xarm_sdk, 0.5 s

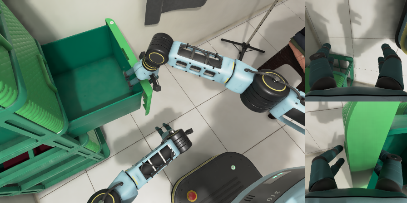R 620 106 575, 21 27 -94, 8 95 29, 59, tips 18 -38 131, 19 38 131, -19 38 131, -19 -39 131. L 399 98 357, 24 -2 -97, -97 6 -24, 112, tips 19 66 131, 19 -66 131, -19 -66 131, -19 66 131. Camera 288 244 1245, 32 -19 -93, -51 -86 0
right.set_servo_cartesian([620.4, 106.0, 575.3, 162.9, 10.3, 172.0])
right.set_gripper_position(451)
right.move_thumb(18.5, -37.6, 130.8)
right.move_index(18.6, 37.8, 130.9)
right.move_middle(-18.6, 38.2, 131.0)
right.move_ring(-18.6, -38.5, 131.1)
left.set_servo_cartesian([399.5, 97.8, 357.1, -166.1, 0.0, -93.7])
left.set_gripper_position(850)
left.move_thumb(18.6, 66.0, 131.1)
left.move_index(18.6, -66.1, 131.1)
left.move_middle(-18.6, -66.1, 131.1)
left.move_ring(-18.6, 66.0, 131.1)

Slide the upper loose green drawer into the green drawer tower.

right.set_servo_cartesian([617.0, 86.7, 643.8, 162.9, 10.3, 172.0])
right.set_gripper_position(453)
right.move_thumb(18.5, -38.0, 130.6)
right.move_index(18.6, 38.1, 130.6)
right.move_middle(-18.6, 38.6, 131.4)
right.move_ring(-18.6, -38.4, 131.2)
left.set_servo_cartesian([399.8, 97.6, 357.9, -166.1, -0.1, -93.7])
